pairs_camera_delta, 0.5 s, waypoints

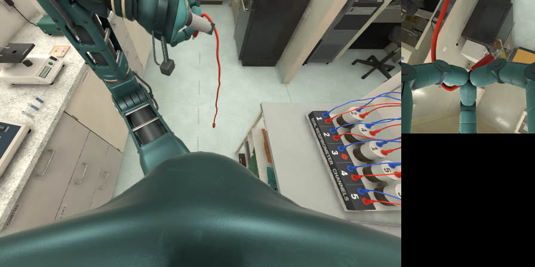R -1 -244 330, 57 -33 75, -76 -57 32, 4, tips 0 -9 138, 10 6 134, -8 5 138. Base. Head 0 63. Camera 1563, 0 -45 -89

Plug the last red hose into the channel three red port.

position x=+0 y=+1 z=-1 grip=-4 thumb thumb_x=+0 thumb_y=+6 thumb_z=-4 index index_x=+0 index_y=+0 index_z=+0 middle middle_x=+7 middle_y=-4 middle_z=-5 | base forward=+120 left=+0 turn_left=+0.1 | head pan=+0.1 tilt=+0.0
